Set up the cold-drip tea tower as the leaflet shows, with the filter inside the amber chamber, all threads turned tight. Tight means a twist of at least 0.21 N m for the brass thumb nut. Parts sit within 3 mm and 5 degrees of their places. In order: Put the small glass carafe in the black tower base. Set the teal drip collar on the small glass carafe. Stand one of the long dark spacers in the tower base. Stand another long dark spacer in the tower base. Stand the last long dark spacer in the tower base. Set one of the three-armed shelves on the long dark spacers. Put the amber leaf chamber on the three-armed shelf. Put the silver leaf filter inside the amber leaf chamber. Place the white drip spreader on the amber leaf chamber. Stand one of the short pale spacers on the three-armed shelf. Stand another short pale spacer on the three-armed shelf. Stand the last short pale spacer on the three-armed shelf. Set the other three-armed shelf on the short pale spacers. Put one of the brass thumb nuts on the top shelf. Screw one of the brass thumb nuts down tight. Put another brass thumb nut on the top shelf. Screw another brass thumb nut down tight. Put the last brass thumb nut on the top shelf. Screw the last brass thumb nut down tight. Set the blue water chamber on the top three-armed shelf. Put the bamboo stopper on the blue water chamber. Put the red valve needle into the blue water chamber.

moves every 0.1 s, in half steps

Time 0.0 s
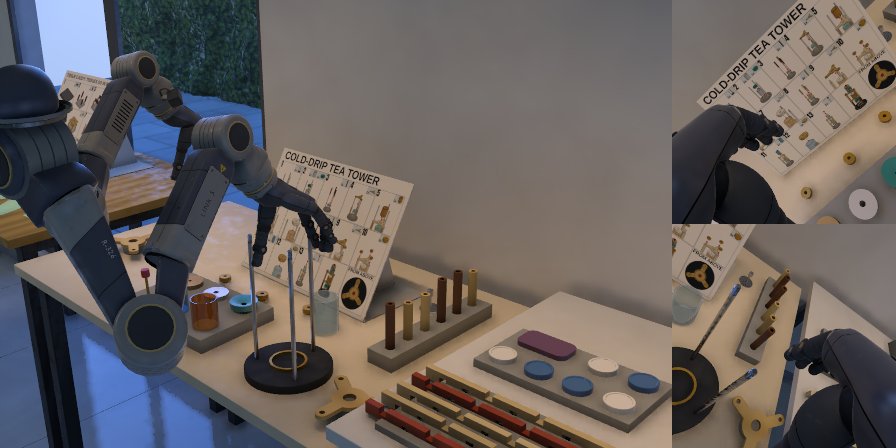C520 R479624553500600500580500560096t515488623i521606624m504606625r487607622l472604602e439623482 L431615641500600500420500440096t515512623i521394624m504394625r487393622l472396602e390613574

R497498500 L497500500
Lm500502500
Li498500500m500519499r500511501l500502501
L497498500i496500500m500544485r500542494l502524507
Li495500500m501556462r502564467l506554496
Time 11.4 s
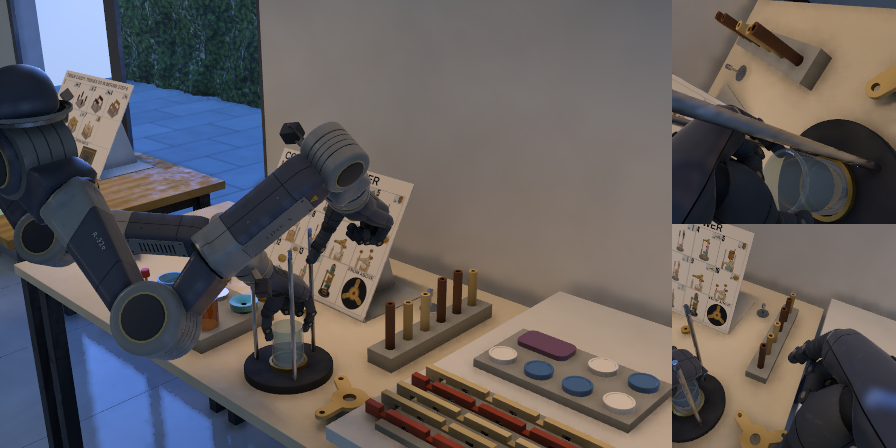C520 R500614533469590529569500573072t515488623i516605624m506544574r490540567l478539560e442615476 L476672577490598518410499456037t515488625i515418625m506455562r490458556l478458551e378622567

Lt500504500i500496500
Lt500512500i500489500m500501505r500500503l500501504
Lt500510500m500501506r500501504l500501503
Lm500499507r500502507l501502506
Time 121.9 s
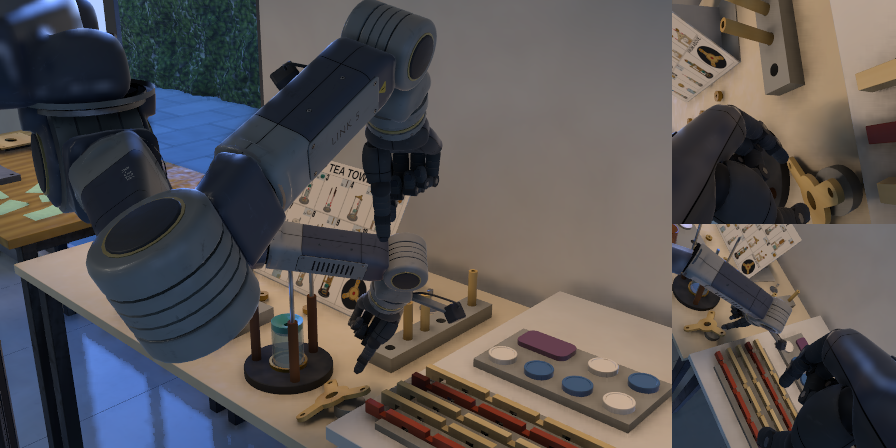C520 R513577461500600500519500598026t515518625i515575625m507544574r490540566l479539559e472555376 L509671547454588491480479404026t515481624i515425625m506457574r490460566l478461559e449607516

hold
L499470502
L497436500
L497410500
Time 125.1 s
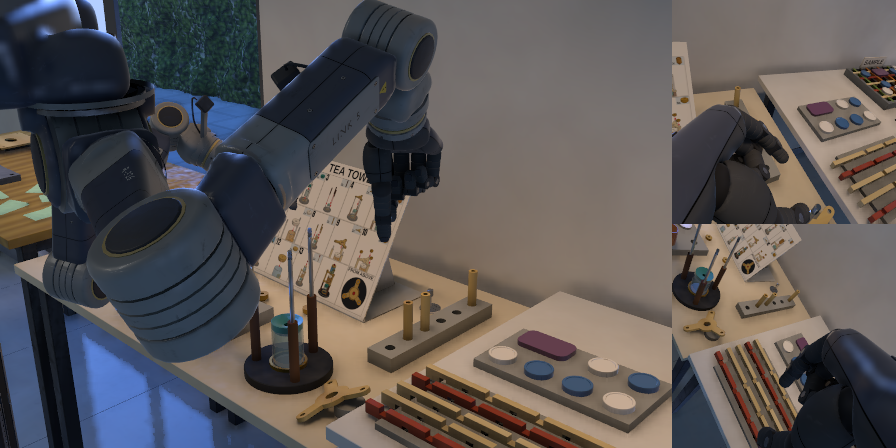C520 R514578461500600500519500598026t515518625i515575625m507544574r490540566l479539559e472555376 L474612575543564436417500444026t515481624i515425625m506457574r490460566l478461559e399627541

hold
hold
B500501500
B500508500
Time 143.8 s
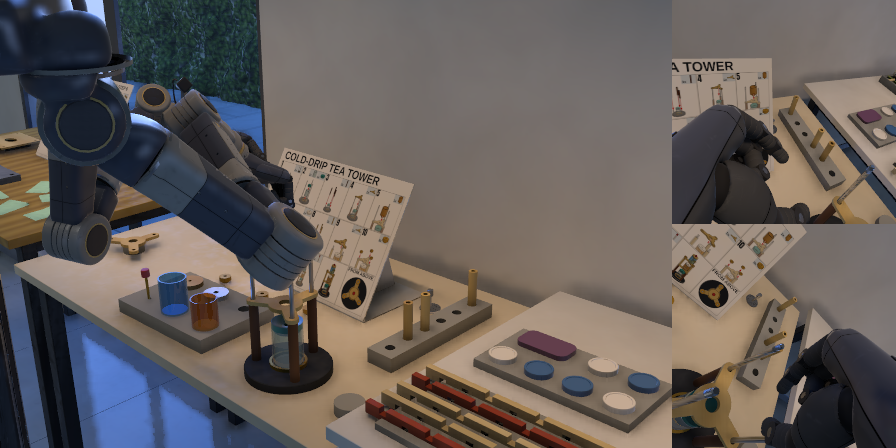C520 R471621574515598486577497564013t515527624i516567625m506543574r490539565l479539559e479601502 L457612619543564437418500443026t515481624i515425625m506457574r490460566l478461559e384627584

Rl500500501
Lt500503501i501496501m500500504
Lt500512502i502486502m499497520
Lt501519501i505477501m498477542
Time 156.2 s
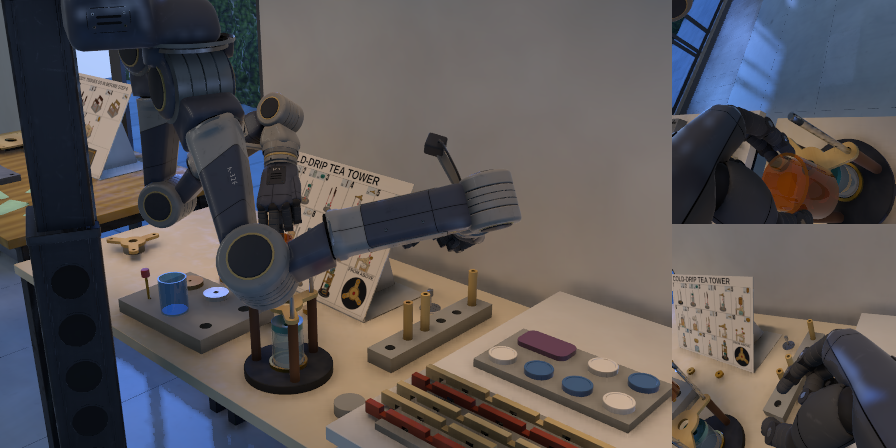C520 R529612536437564544558500582013t515527624i516567625m506543574r490540566l479539559e474602486 L472634587509600499513499599047t515487624i524426626m506425625r490458556l478458551e415628631

L513492433499532502500
L510506448500522500500
L504518466498510499500
L499514484498504499500
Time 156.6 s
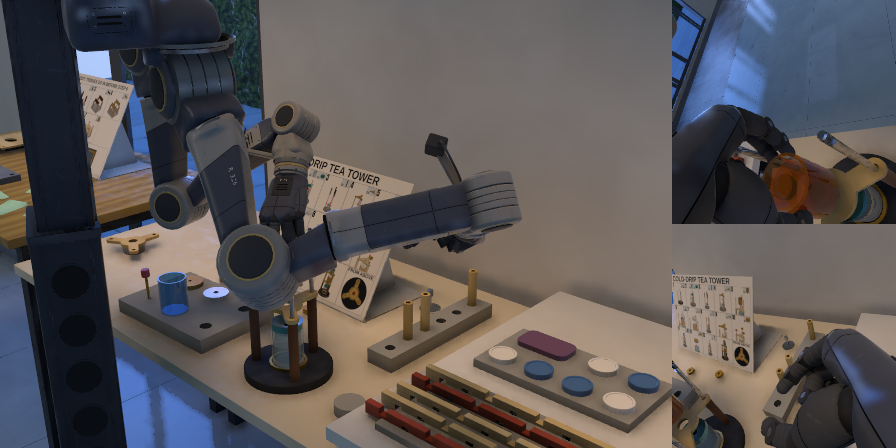C520 R529612536437564544558500582013t515527624i516567625m506543574r490540566l479539559e474602486 L474636577508600498527500596047t515487624i524426626m506425625r490458556l478458551e422626624

hold
hold
hold
L499500502
L502504501499500502500
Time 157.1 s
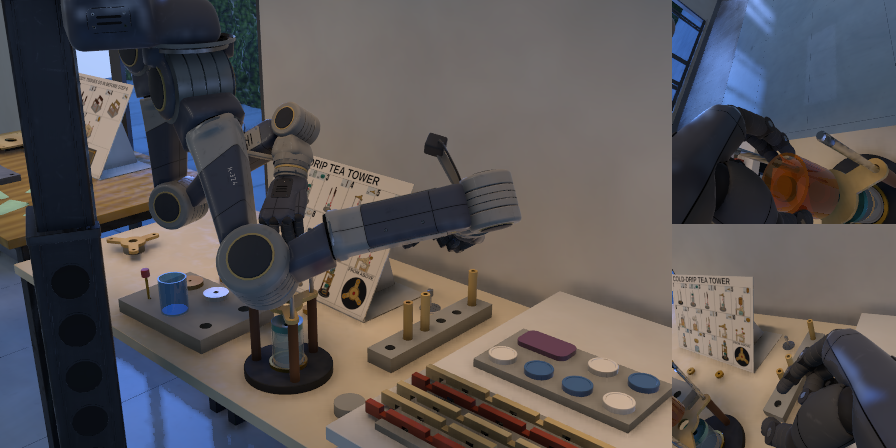C520 R529612536437564544558500582013t515527624i516567625m506543574r490540566l479539559e474602486 L474636577508600498527500596047t515487624i524426626m506425625r490458556l478458551e422626624

L502506501500500503500t500485498m500507498r500499500
L500506503500500503500
L499508502e497500493
L499510502
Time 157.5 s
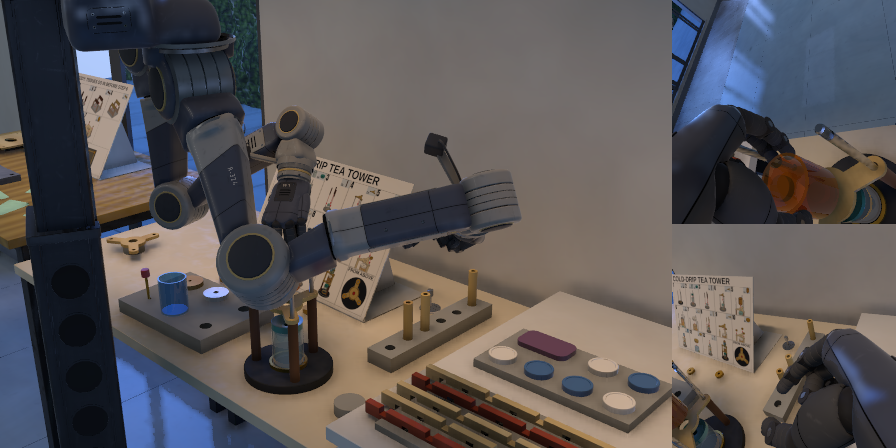C520 R529612536437564544558500582013t515527624i516567625m506543574r490540566l479539559e474602486 L475638577506600498527500596047t515487624i524426626m506425625r490457556l478458551e422626624

L497508500
L498508503
L496510502
L497510500
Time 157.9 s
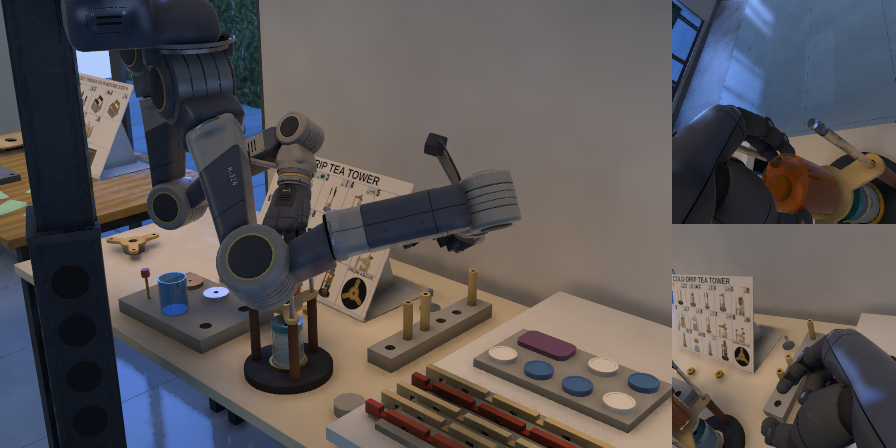C520 R529612536437564544558500582013t515527624i516567625m506543574r490540566l479539559e474602486 L475640577506600498527500596047t515487624i524426626m506425625r490457556l478458551e421627624

L497508500
L497508500
L497508500
L497508500
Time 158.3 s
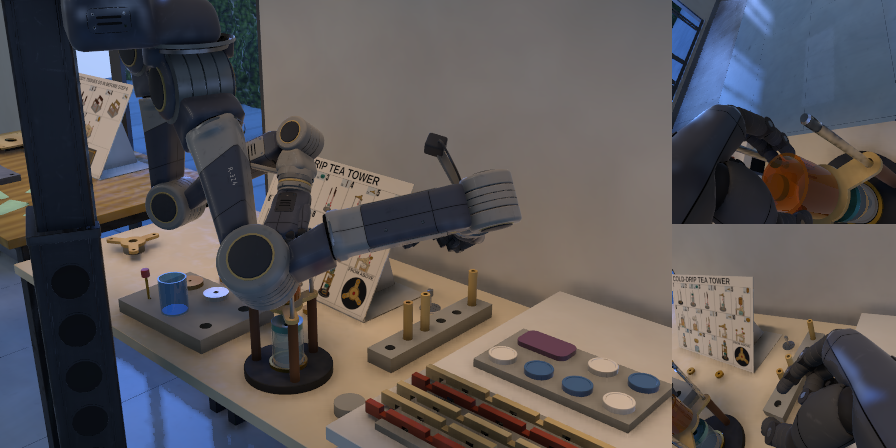C520 R529612536437564544558500582013t515527624i516567625m506543574r490540566l479539559e474602486 L475643577506600498527500596047t515487624i524426626m506425625r490457556l478458551e420627625

L499508502
L499508502
L497508500
L496506502
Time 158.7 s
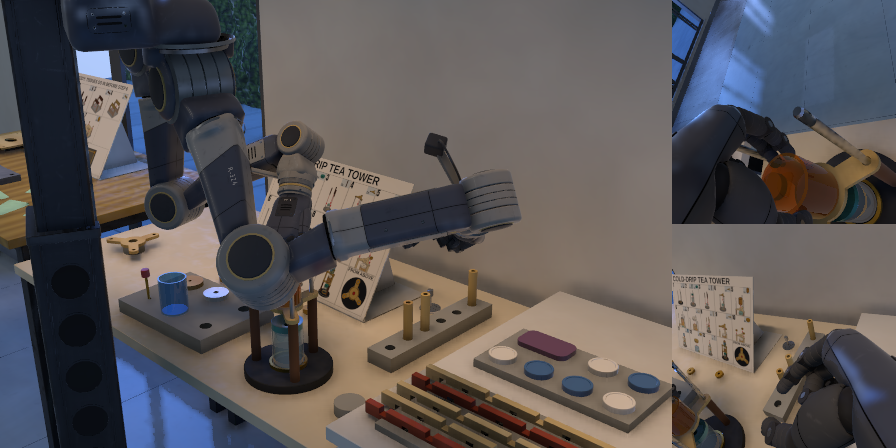C520 R529612536437564544558500582013t515527624i516567625m506543574r490540566l479539559e474602486 L475645577506600498527500596047t515487624i524426626m506425625r490457556l478458551e419627626

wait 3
Lt500492499i500504499m500504499
Lt500501500i500501500m500501500
Lt500501500i500498500m500498500
Lt500502500i500497500m500497500
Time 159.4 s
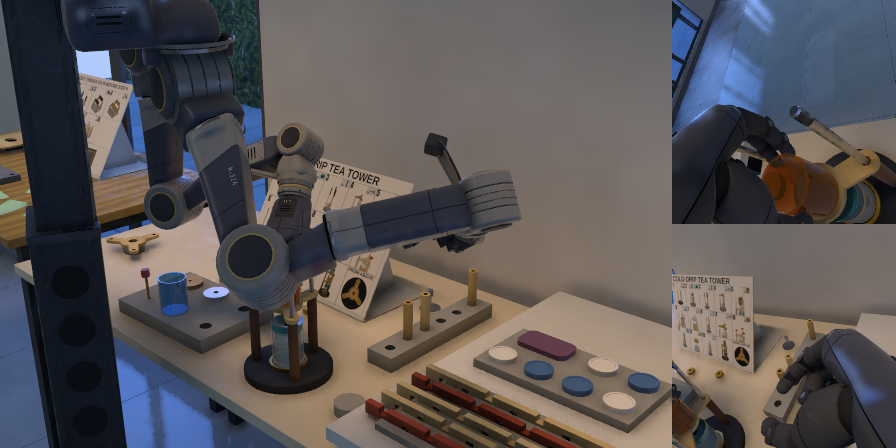C520 R529612536437564544558500582013t515527624i516567625m506543574r490540566l479539559e474602486 L475645577506600498528500596051t515490624i524425626m506424625r490457556l478458551e419627626

Lt500503500i500496500m500496500
Lt500506500i500490500m500491500r500501502l500501501
Lt500503500m500493500r500500504l501502504
Lt501500500i500494500r500501504l500501503
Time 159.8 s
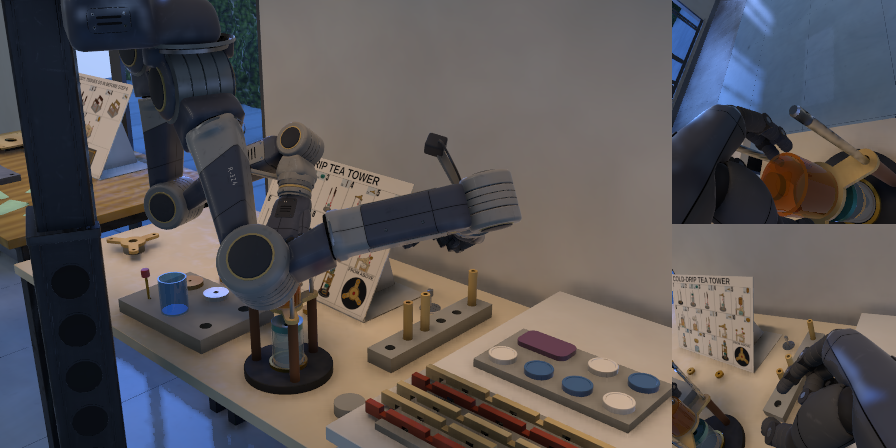C520 R529612536437564544558500582013t515527624i516567625m506543574r490540566l479539559e474602486 L475645577506600498528500596064t515494624i524415626m506416625r490458559l478459553e419627626

Lt500498500r500502507l501502505
Ll500500503
Ll500500503
Lr500500502l500500502
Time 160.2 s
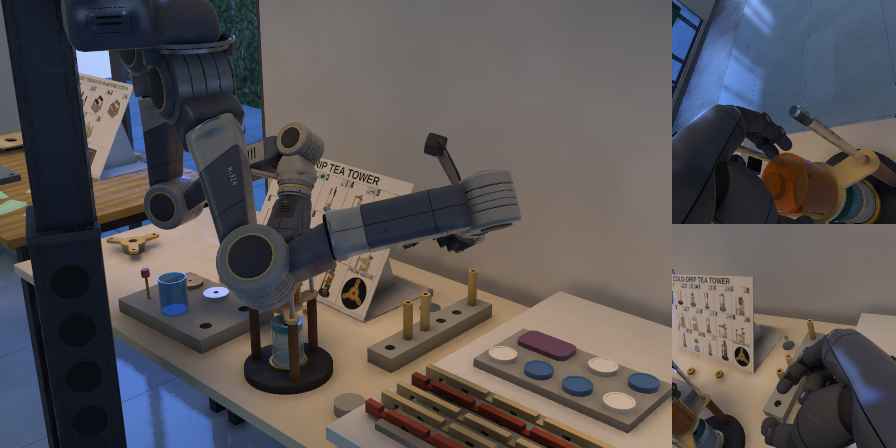C520 R529612536437564544558500582013t515527624i516567625m506543574r490540566l479539559e474602486 L475645577506600498528500596062t515492624i524415626m506415625r490460565l478460557e419627626

L497482500
L497456500r500500501
L499438502500498500500l500500501
L499436502
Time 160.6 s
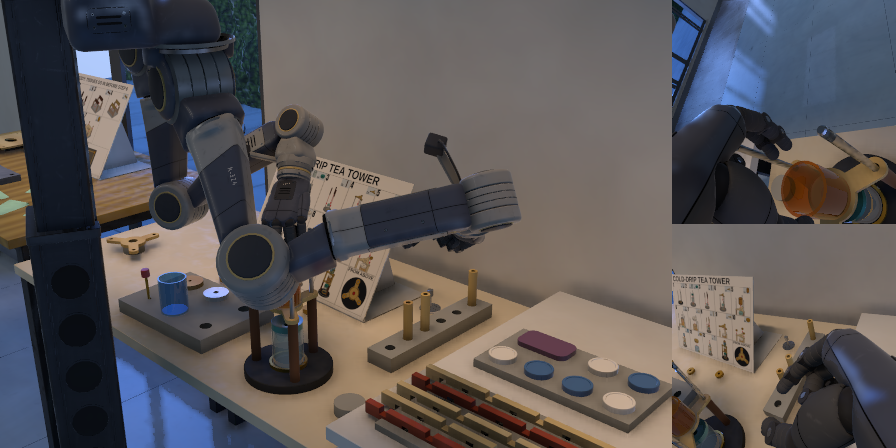C520 R529612536437564544558500582013t515527624i516567625m506543574r490540566l479539559e474602486 L475635577507600498527500596062t515492624i524415626m506415625r490460566l478460559e422626623

L499436502500498500500
L500436503500492500500l501501501e540490492
L506438509500480500500e542492513
L514444518500468500500e539494518
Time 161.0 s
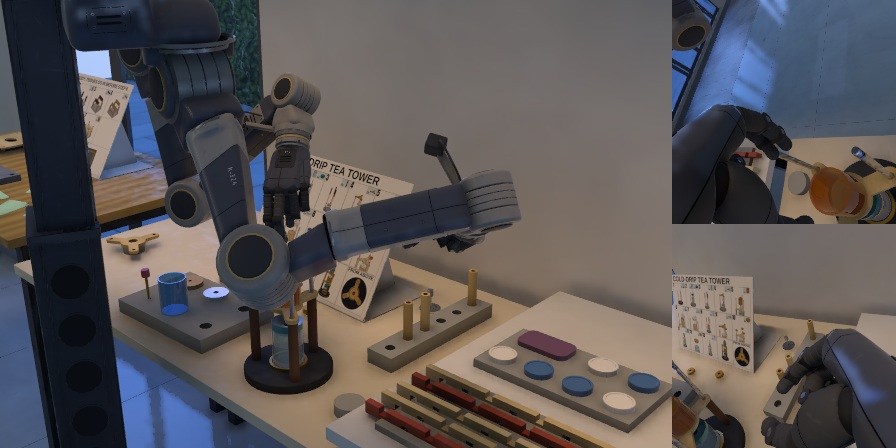C520 R529612536437564544558500582013t515527624i516567625m506543574r490540566l479539559e474602486 L476622578507600499516500599062t515492624i524415626m506415625r490460566l479461560e430624622

L524454525498464499500e531494512
L529466528500462497500e524494507
L534478529501462498500
L536488533501464498500
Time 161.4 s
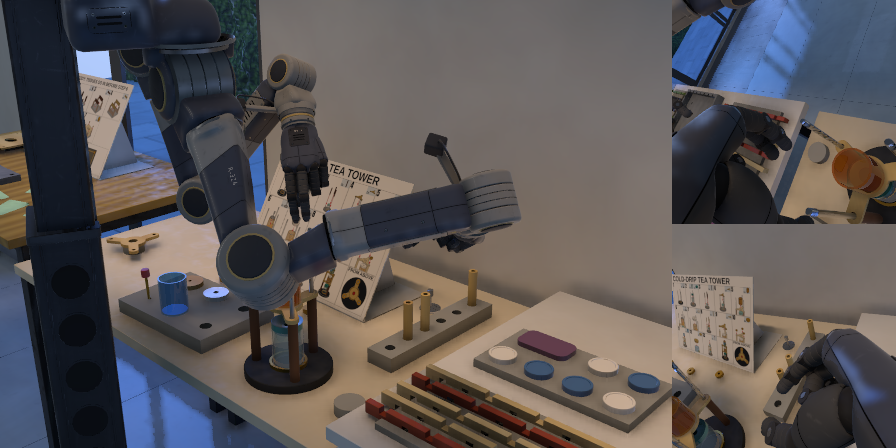C520 R529612536437564544558500582013t515527624i516567625m506543574r490540566l479539559e474602486 L484615584508600501488500599062t515492624i524415626m506415625r490460566l479461560e435623624

L537494534500464497500
L536496533500462497500
L533498533501462498500
L531500532501464498500
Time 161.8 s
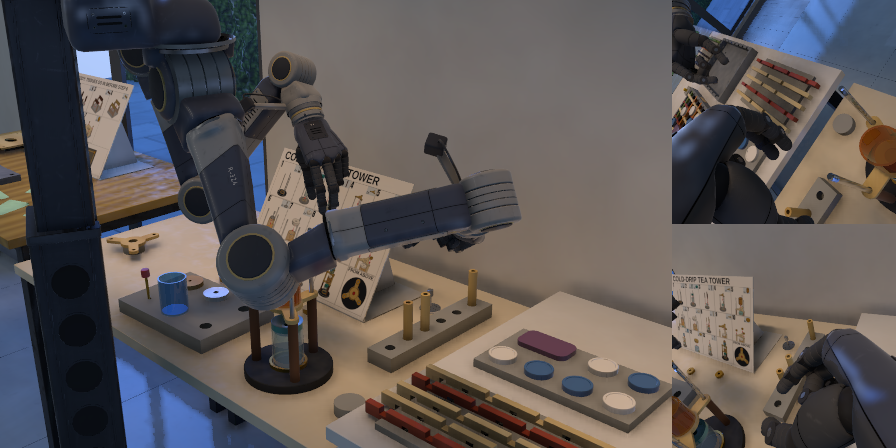C520 R529612536437564544558500582013t515527624i516567625m506543574r490540566l479539559e474602486 L492615592508600503460500592062t515492624i524415626m506415625r490460566l479461560e435623625

L532500530501464498500
L532500530501462498500
L532498528501462498500
L532498528501464498500
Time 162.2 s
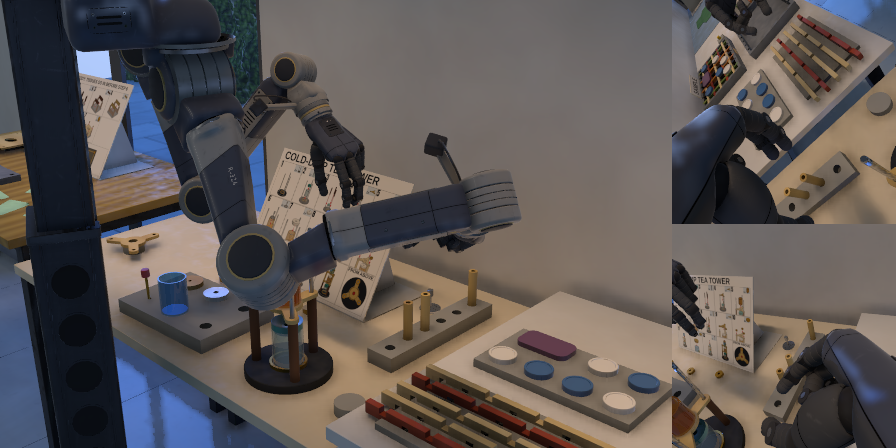C520 R529612536437564544558500582013t515527624i516567625m506543574r490540566l479539559e474602486 L500615598508600506436500577062t515492624i524415626m506415625r490460566l479461560e436623625

L531500529501464498500
L531500529502462497500
L529500528502462497500
L530498526501464498500
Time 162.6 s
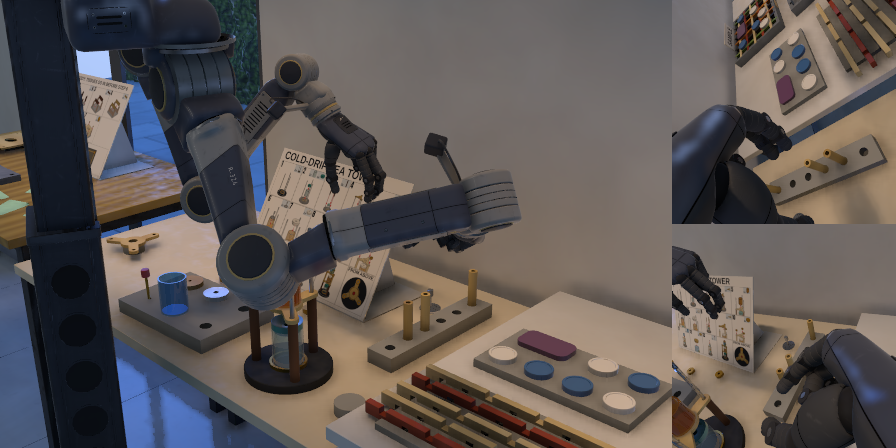C520 R529612536437564544558500582013t515527624i516567625m506543574r490540566l479539559e474602486 L507615604506599509417500556062t515492624i524415626m506415625r490460566l479461560e436623625

L532498528501464498500
L531498529501462498500
L529500528503462500500
L531498529503464500500
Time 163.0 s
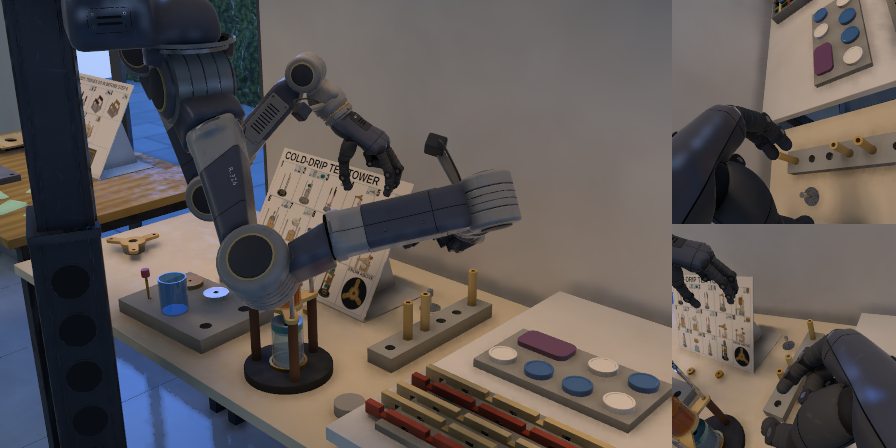C520 R529612536437564544558500582013t515527624i516567625m506543574r490540566l479539559e474602486 L514615610503599512405499530062t515492624i524415626m506415625r490460566l479461560e439622624

L531498529501464498500
L532500530501462498500
L534500529503462500500
L532498530503464500500e520486482
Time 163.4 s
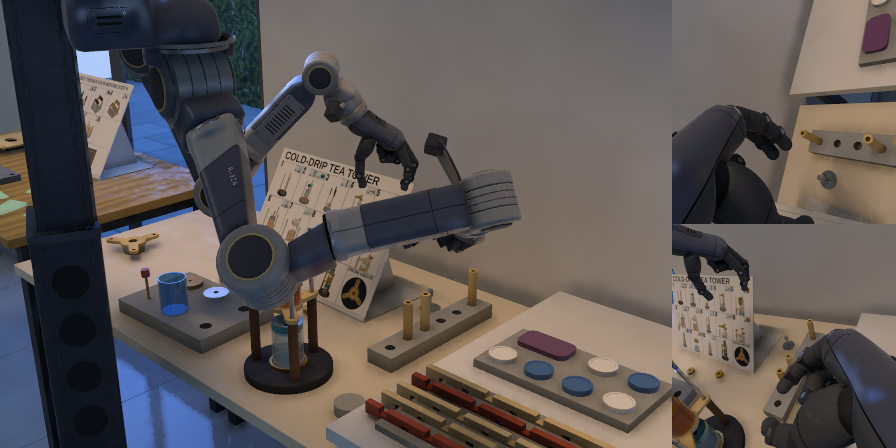C520 R529612536437564544558500582013t515527624i516567625m506543574r490540566l479539559e474602486 L522615617500599514400499502062t515492624i524415626m506415625r490460566l479461560e443620622

L532498530503464500500
L531498529503464500500
L532498530503462500500
L536500533501462498500
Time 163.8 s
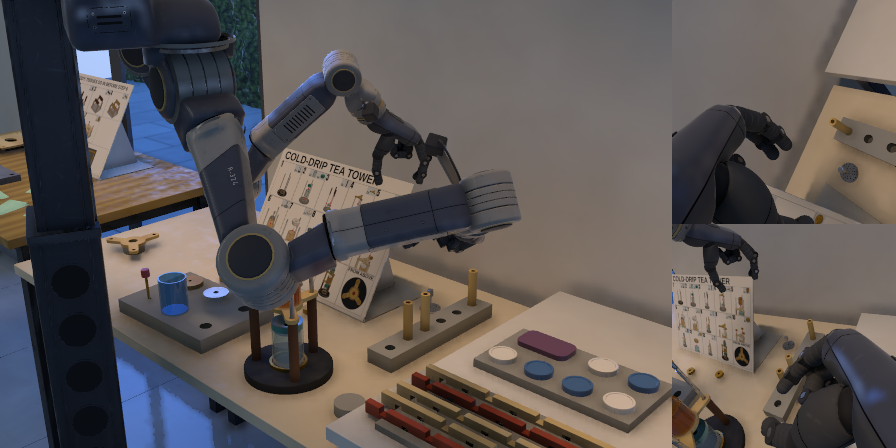C520 R529612536437564544558500582013t515527624i516567625m506543574r490540566l479539559e474602486 L530615623495599514403499474062t515492624i524415626m506415625r490460566l479461560e449616619

L536500533501462498500
L536502533503464500500
L537508534503464500500
L534516534503464500500
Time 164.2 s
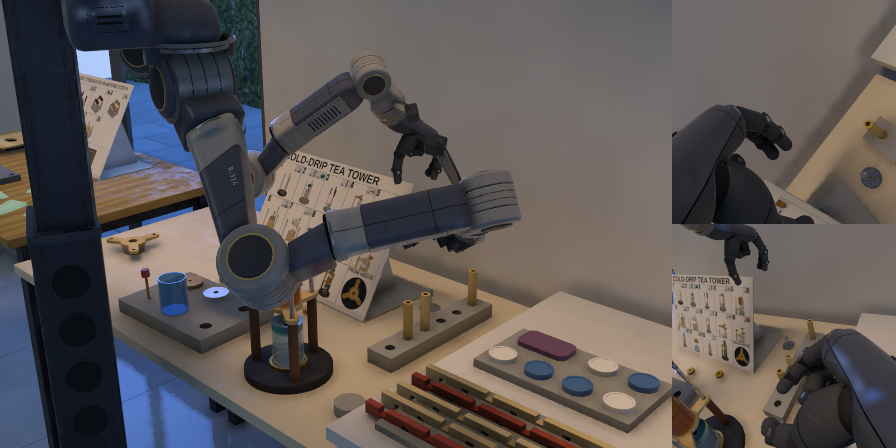C520 R529612536437564544558500582013t515527624i516567625m506543574r490540566l479539559e474602486 L538616630491599514414500448062t515492624i524415626m506415625r490460566l479461560e456611617

L531526532502464501500
L527540527500464500500
L520554520501464498500
L511570513501470498500
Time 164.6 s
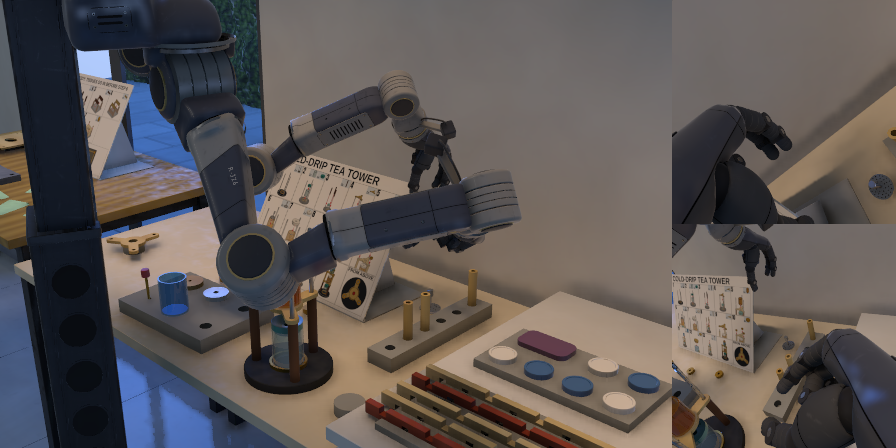C520 R529612536437564544558500582013t515527624i516567625m506543574r490540566l479539559e474602486 L544627635487598512431500427062t515492624i524415626m506415625r490460566l479461560e460608617

L504588505
L499602502500496500500
L496608502
L496608502
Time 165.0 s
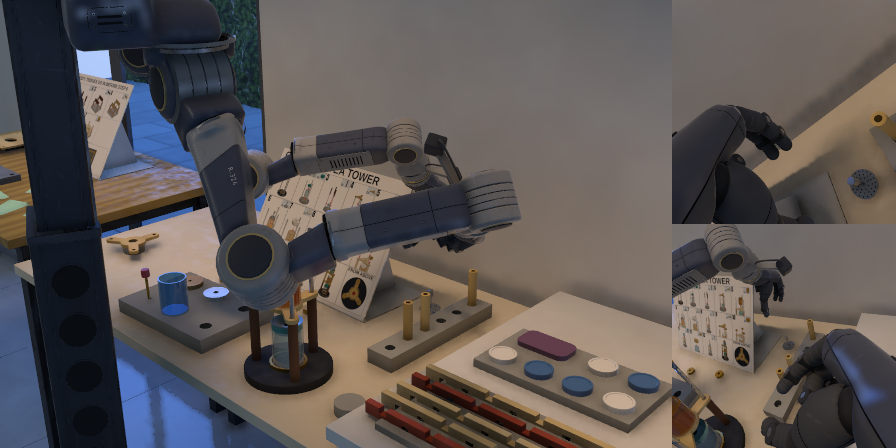C520 R529612536437564544558500582013t515527624i516567625m506543574r490540566l479539559e474602486 L544649636486598511435499424062t515492624i524415626m506415625r490460566l479461560e456611619

L496604499
L497596500
L497580500
L497558500
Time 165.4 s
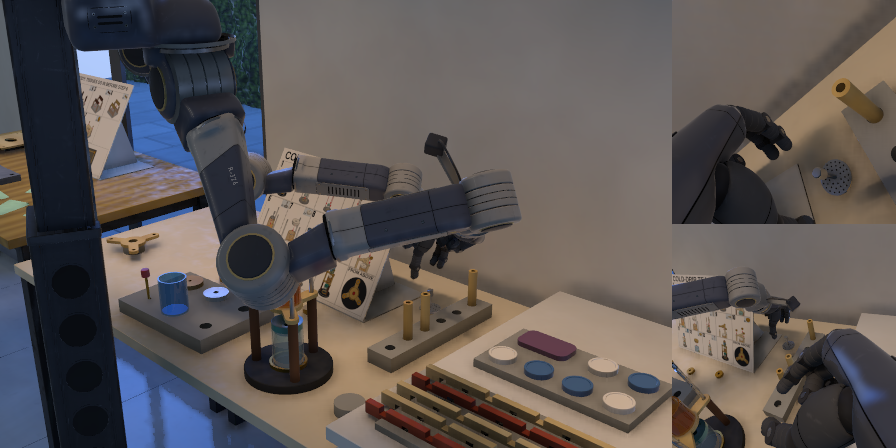C520 R529612536437564544558500582013t515527624i516567625m506543574r490540566l479539559e474602486 L544669636486598511434499424062t515492624i524415626m506415625r490460566l479461560e455613621

L497528500
hold
hold
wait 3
Lt500501500i499498500m500502500
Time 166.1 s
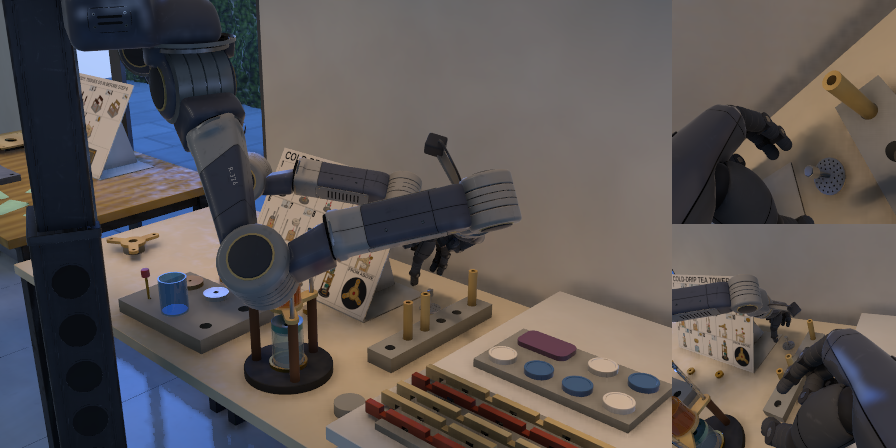C520 R529612536437564544558500582013t515527624i516567625m506543574r490540566l479539559e474602486 L544671636487598511434500425062t515492624i524415626m506415625r490460566l479461560e455613621

Lt500506501i497493501m499515494
Lt500513501i494486500m499535475
Lt501517499i494483498m500537458
Lt500514498i494488497m501523460
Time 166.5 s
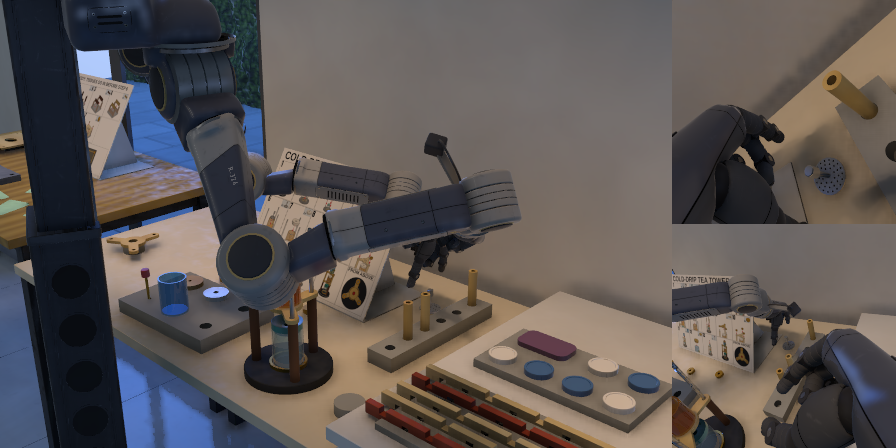C520 R529612536437564544558500582013t515527624i516567625m506543574r490540566l479539559e474602486 L544671636487598511434500425066t515506625i518398625m505453593r490460566l479461560e455613621

Lm501508476
Lt500504499m501503491
Lm500501495
hold
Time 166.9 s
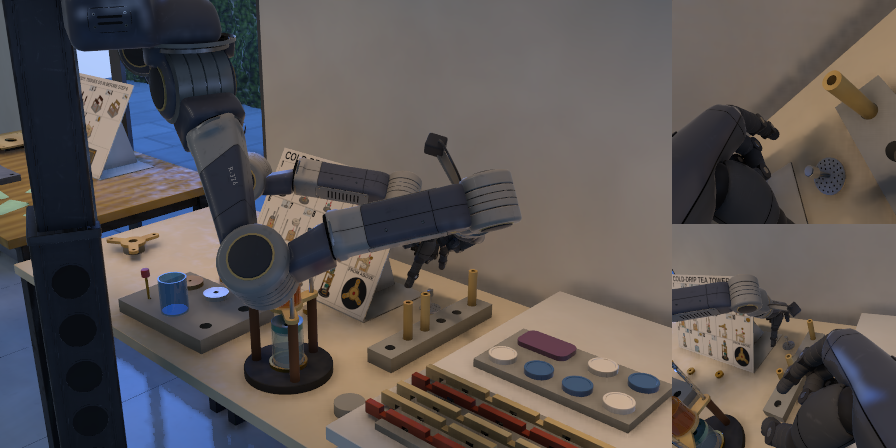C520 R529612536437564544558500582013t515527624i516567625m506543574r490540566l479539559e474602486 L544671636487598511434500425072t515512623i515395624m506457576r490460566l479461560e455613621

hold
hold
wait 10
L506512509t500496501i500509502
L513526516t500488502i500518502
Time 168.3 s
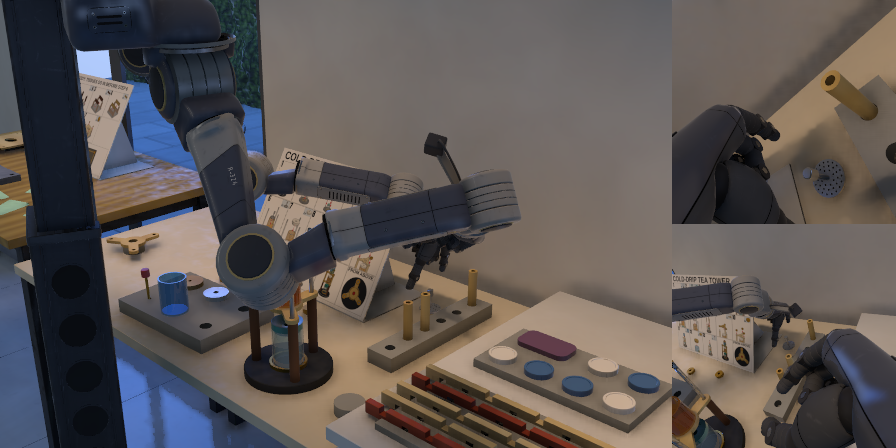C520 R529612536437564544558500582013t515527624i516567625m506543574r490540566l479539559e474602486 L545673637486598511434500425068t515510624i515399625m506456575r490460566l479461560e455613622

L513532516t500489501
L507532510t500487500i500512500
L502528504t500490500i500511500
L499520502t500488500i500511500
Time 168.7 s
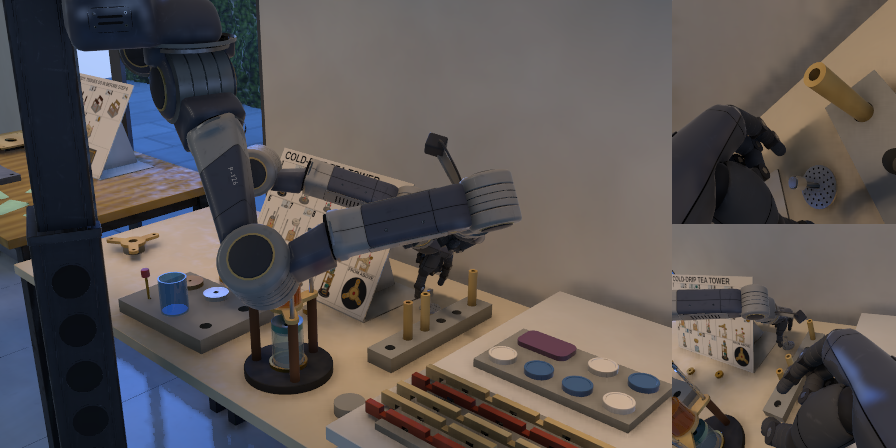C520 R529612536437564544558500582013t515527624i516567625m506543574r490540566l479539559e474602486 L547680638486598511434500425043t515495625i515418626m506456575r490460566l479461560e459610623

L497510500t500487500i500512500
Lt500489500i500507500
L497498500t500490500i500505500
Lt500495500i500501500
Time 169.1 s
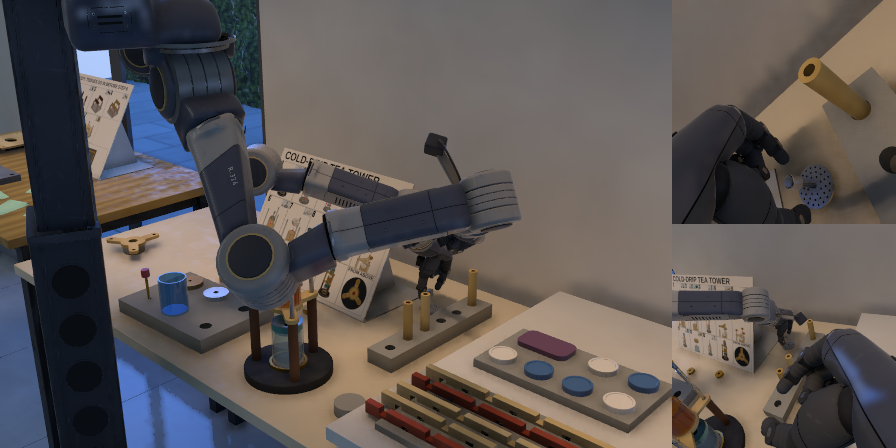C520 R529612536437564544558500582013t515527624i516567625m506543574r490540566l479539559e474602486 L547681638487598511434500425025t515482625i515427626m506457574r490460566l479461560e460610623

Lt500499499i500507499m500500499l500500499
Lt500498500i500503500m501500500l500499500
Lt500498500i500503500l500499500
Li500502500m500500501l500500501
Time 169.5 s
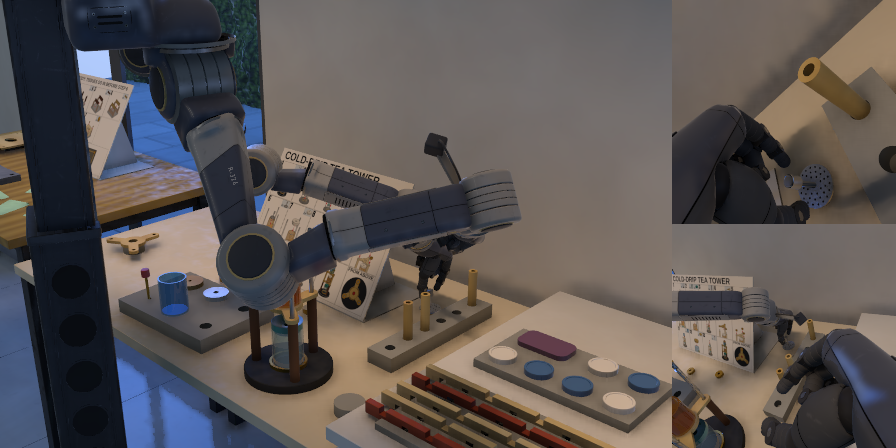C520 R529612536437564544558500582013t515527624i516567625m506543574r490540566l479539559e474602486 L547681638487598511434500425021t515479624i515430625m507457574r490460566l479460560e460610623

Lt500495500i500505500
Lt500495500i500505500l500501500
Lt500495500i500505500
Lt500495500i500505500
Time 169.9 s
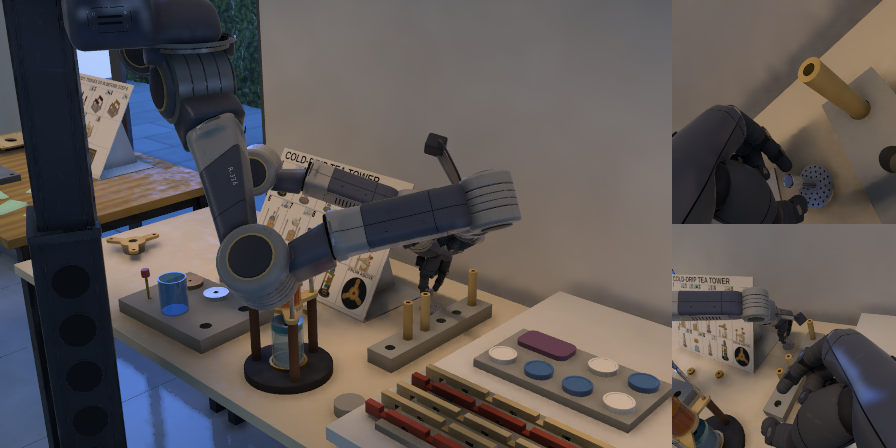C520 R529612536437564544558500582013t515527624i516567625m506543574r490540566l479539559e474602486 L547681638487598511434500425013t515474624i515436625m506457575r490460566l479461560e460610623

Lt500495500i500505500
Lt499495500i500505500
Lt500495500i501505500
Lt500495500i501506500
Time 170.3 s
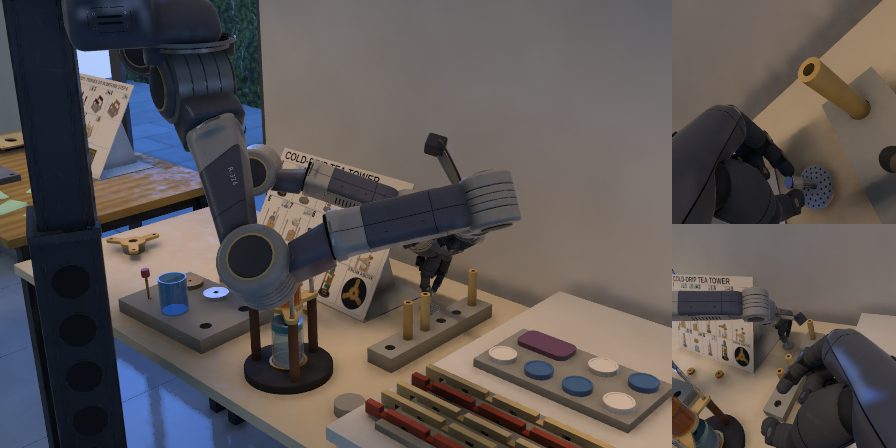C520 R529612536437564544558500582013t515527624i516567625m506543574r490540566l479539559e474602486 L547681638487598511434500425004t515468625i516441626m506457575r490460566l479461560e460610623

Lt500495500i501506500
Lt500499499i500502499
Lt500495498i500506497m500500498r500500499l500500499
Lt501491497i501509496m500500497r500500497l501500497
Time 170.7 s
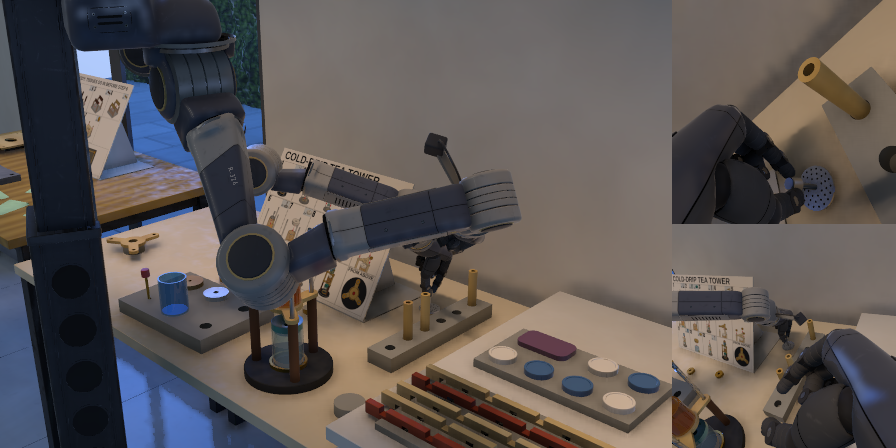C520 R529612536437564544558500582013t515527624i516567625m506543574r490540566l479539559e474602486 L547681638487598511434500425003t515468624i516444625m506457574r490460565l479461559e460610623

hold
Li501507498m500500497r500500497l501499497
Lm500500497r500500497l501499497
Lm500500497
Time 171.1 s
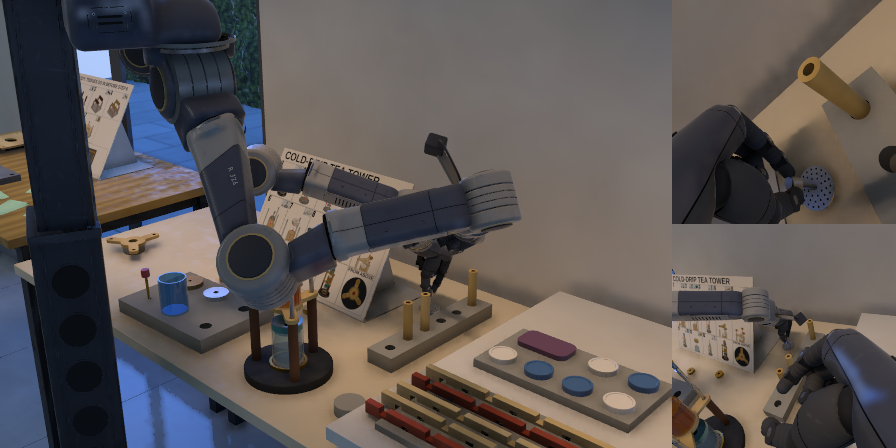C520 R529612536437564544558500582013t515527624i516567625m506543574r490540566l479539559e474602486 L547681638487598511434500425002t515467624i516443625m506456570r490460561l479460555e460610623

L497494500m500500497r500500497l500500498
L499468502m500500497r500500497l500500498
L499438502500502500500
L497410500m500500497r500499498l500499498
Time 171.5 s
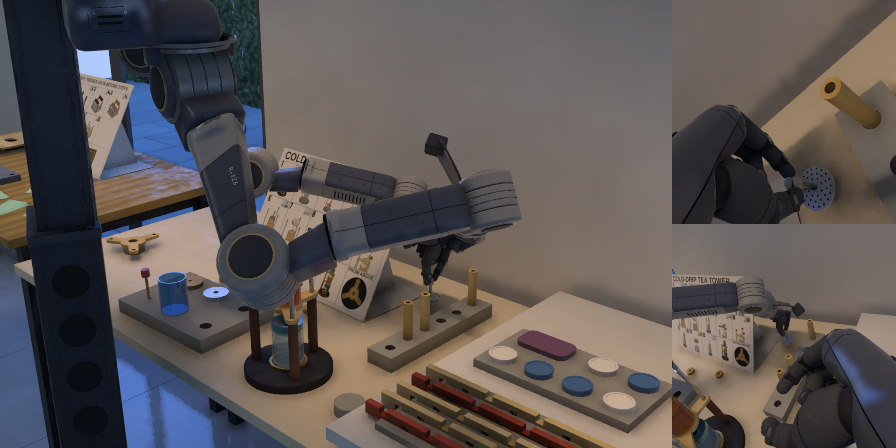C520 R529612536437564544558500582013t515527624i516567625m506543574r490540566l479539559e474602486 L547672638487598511434500425002t515467624i516443625m506456567r491460558l479460553e458611623

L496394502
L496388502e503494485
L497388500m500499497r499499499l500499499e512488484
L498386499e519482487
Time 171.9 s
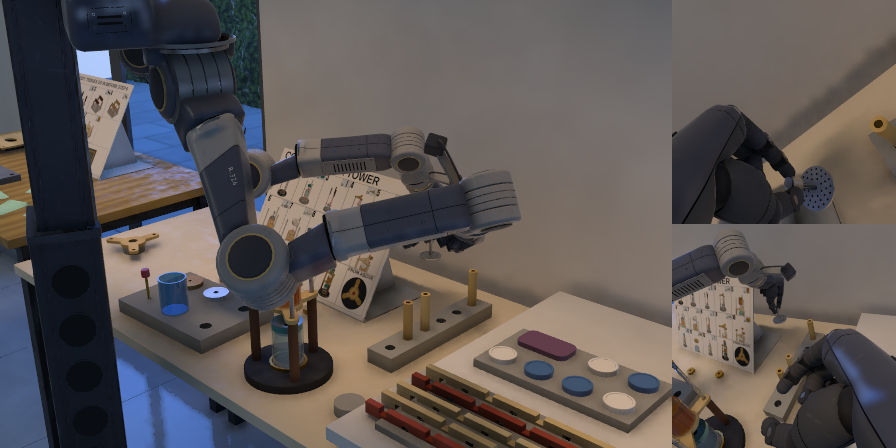C520 R529612536437564544558500582013t515527624i516567625m506543574r490540566l479539559e474602486 L547648638487599511434500425003t515467624i516443625m506455564r490459557l479459552e457611620

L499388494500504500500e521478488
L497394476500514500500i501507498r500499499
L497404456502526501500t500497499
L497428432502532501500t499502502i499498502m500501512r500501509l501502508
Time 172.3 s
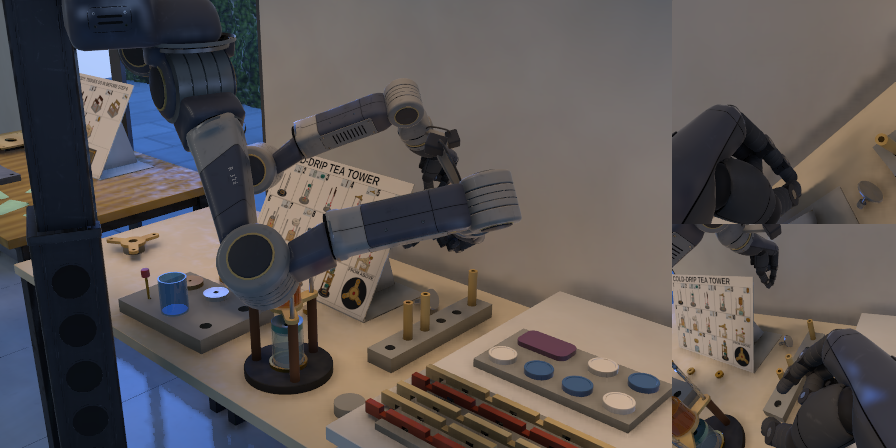C520 R529612536437564544558500582013t515527624i516567625m506543574r490540566l479539559e474602486 L547626631489598514424501435000t516461623i517449624m506455563r490458556l478459551e461607617

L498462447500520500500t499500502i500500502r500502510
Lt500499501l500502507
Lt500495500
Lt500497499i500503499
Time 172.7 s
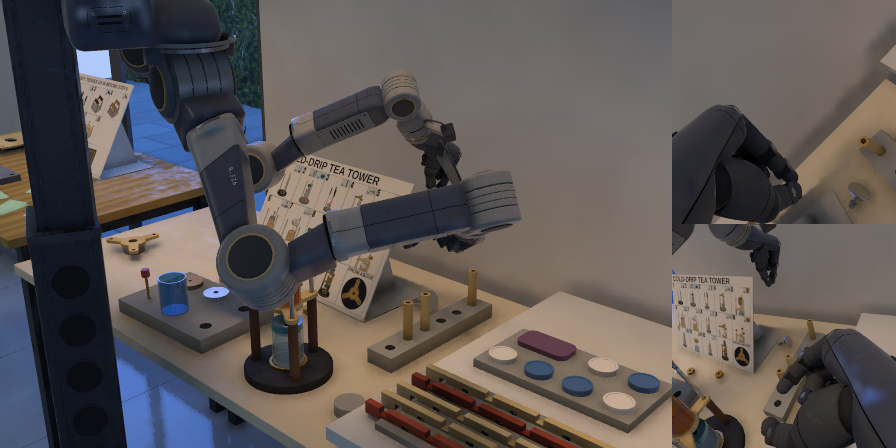C520 R529612536437564544558500582013t515527624i516567625m506543574r490540566l479539559e474602486 L547623626490598514420500439000t515461625i517449625m506456575r490460566l478461559e461606615

R496500502 L497500500t501494498i501505498m500500498r500500498l500500499
R497508500e503510500 L496508499m500500497r500500497l501499498e501508498
R497522500e503524500 L496522499t500495499i500502499m500500497l501500497e503524500
R497536500e503538500 L497538500i500501500r500499498l500500498e502538501
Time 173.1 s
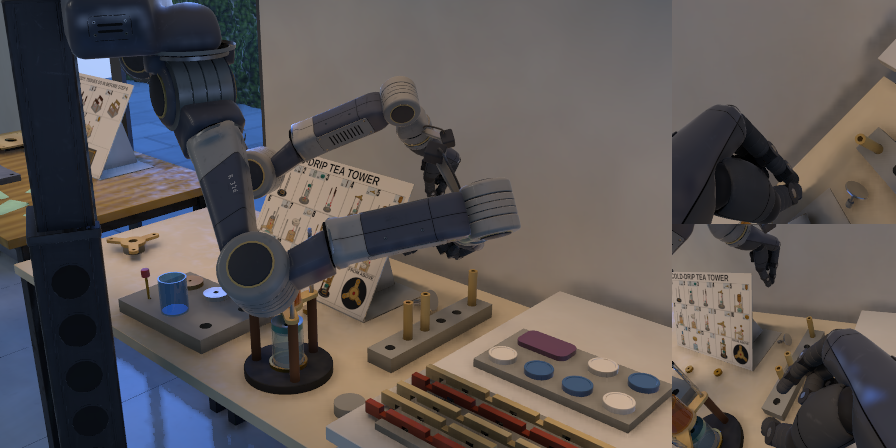C520 R529616536437564544558500582013t515527624i516567625m506543574r490540566l479539559e474604486 L547627626490598514420500439000t515462625i517452625m506456572r490460563l479461557e461609615

R497548500e502544501 L499548502e500544500
R497554500e500546503 L498552503t500496499i500499500r500500501l500500501e499546502
R496548502e500544503 L496548502t501494498i501503499r500500501e499544502
R496540502e502540501 L496542502m500500499r500500499l501499500e500540500
